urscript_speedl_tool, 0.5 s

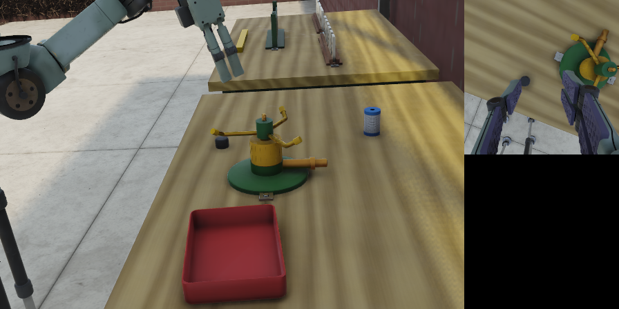R -35 248 968, 26 96 6, 31 -3 -95, 54. Base. Camera 431, -3 41 91, 100 8 0

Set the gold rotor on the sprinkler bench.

speedl(in_tool([0.026, 0.134, 0.010, -0.23, 0.27, 0.58]), a=5)
rq_move(140)
set_base([0.000, 0.000, 0.000])
